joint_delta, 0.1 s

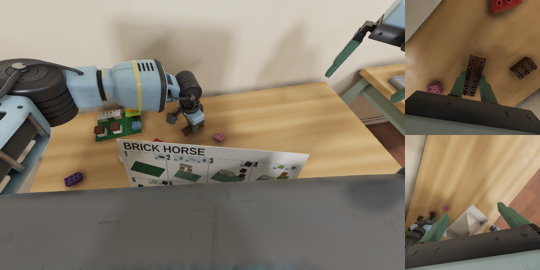R joints 134 68 -79 117 -71 110 -87, 400 -340 352, 0 0 -100, -65 -76 0, 110. L joints 112 11 -108 82 -93 70 13, 513 21 45, 0 -1 -100, 86 51 0, 31. Torso joints 401. Base. Head -3 60. Camera 182 -4 549, 49 -3 -87, -5 -100 0

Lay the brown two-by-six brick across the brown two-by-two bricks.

R498499499501499499501500 L531573494564512502463470 T501 B500500500
